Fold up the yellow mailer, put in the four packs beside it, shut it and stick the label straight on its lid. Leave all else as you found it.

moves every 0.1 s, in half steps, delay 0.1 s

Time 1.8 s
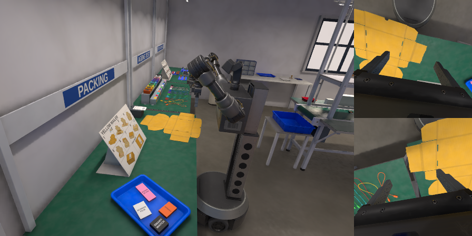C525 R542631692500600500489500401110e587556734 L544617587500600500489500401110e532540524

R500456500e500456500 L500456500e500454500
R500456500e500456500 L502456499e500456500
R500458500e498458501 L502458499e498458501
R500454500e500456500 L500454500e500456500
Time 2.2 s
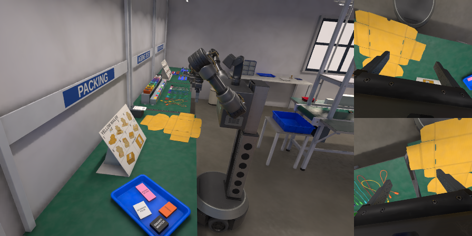C525 R542622692500600500489500401110e587547734 L544609587500600500489500401110e532531524

R500454500e500456500 L500456500e500456500
R500456500e500456500 L500458500e500456500
R499454498e500454500 L499456498e500454500
R499454498e500454500 L499452498e500454500
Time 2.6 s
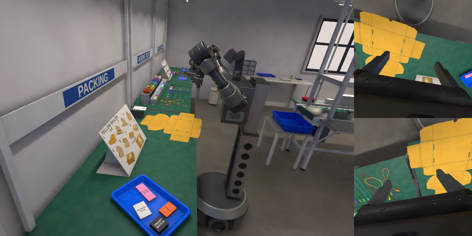C525 R542613692500600500489500401110e587538734 L544600587500600500489500401110e532522524

R502456499e500456500 L500456500e500456500
R502458499e500456500 L500456500e500456500
R500458500e500456500 L500458500e500456500
R500456500e500456500 L500456500e500456500
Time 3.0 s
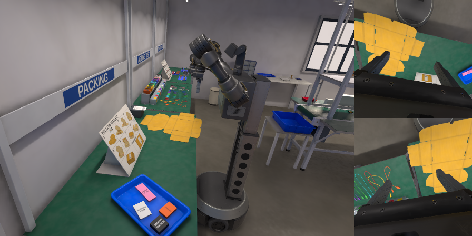C525 R542604692500600500489500401110e587529734 L544591587500600500489500401110e532513524

R500454500e500456500 L500456500e500456500
R500454500e500456500 L500454500e500456500
R500458500e500456500 L502456499e498458501
R500456500e500456500 L502456499e500456500
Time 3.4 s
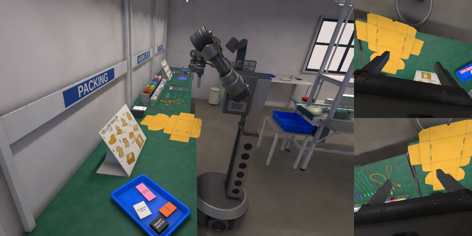C525 R542595692500600500489500401110e587520734 L543582587500600500489500401110e532504524

R500456500e500456500 L500458500e500456500
R500458500e498458501 L500458500e498456501
R501466498e497460503 L500464500e494460502
R499472498e497466503 L499472498e494466502
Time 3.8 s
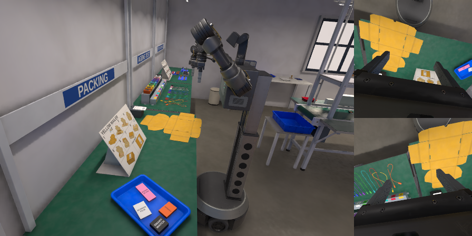C525 R542586692500600500489500401110e587510734 L544572587500600500489500401110e532493524

R500480500e498476501 L499482498e496478501
hold
L500496500
hold
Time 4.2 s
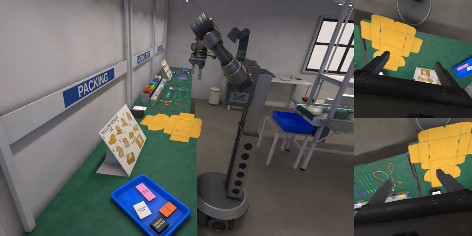C525 R542583692500600500489500401110e586507735 L544570587500600500489500401110e531491524

hold
hold
B498500498
B488500490
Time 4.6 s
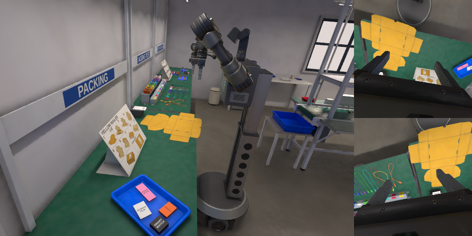C525 R542583692500600500489500401110e586507735 L544569587500600500489500401110e531491524

B473501477
B461501467
R521494503 L521494503 B457501465
B463501470
